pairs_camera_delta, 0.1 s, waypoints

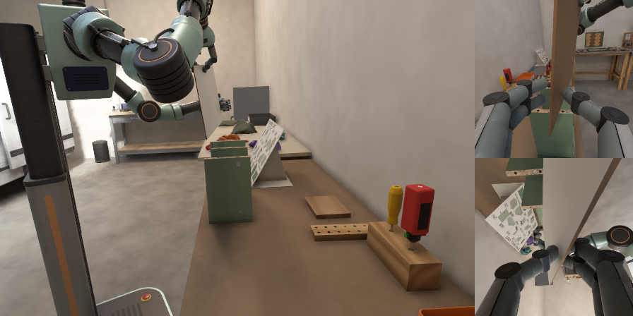R -111 -296 914, 1 58 82, -100 4 -2, 0, tips 0 -1 143, 12 13 145, -12 12 145. L -75 -206 1123, 15 30 -94, -98 19 -10, 19, tips 0 19 145, 12 -16 147, -12 -18 147. Base. Camera 458, -4 -97 -25

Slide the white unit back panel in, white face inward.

R: position x=+0 y=-1 z=+0 rotation rx=+0.1 ry=+0.0 rz=+0.0 thumb thumb_x=+0 thumb_y=+20 thumb_z=-13 index index_x=+0 index_y=-19 index_z=-9 middle middle_x=+0 middle_y=-22 middle_z=-12 | L: position x=+0 y=+0 z=+0 grip=-15 thumb thumb_x=+0 thumb_y=-8 thumb_z=+0 index index_x=+0 index_y=+9 index_z=+0 middle middle_x=+0 middle_y=+8 middle_z=+0 | base forward=+0 left=+0 turn_left=+0.0
